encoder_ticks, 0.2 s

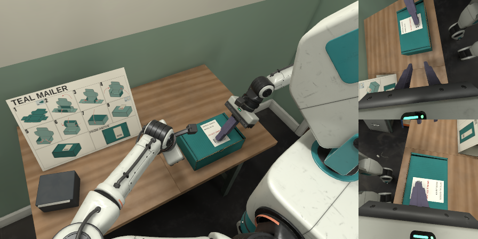R joints 98 53 -114 122 91 -42 -14, 396 -87 94, 10 50 -86, 98 -19 1, 0. L joints 105 54 -106 121 94 -56 -37, 432 119 161, 19 -38 -90, -94 18 -28, 40. Torso joints 367. Base. Camera 93 413 890, 46 -42 -78, -63 -77 4
3161,2647,747,3437,3088,1571,1889,0,3238,2662,837,3429,3115,1407,1626,40,367,0,0,2048

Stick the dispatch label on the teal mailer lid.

3165,2653,749,3441,3097,1559,1884,40,3239,2662,839,3429,3116,1407,1626,40,366,0,0,2048
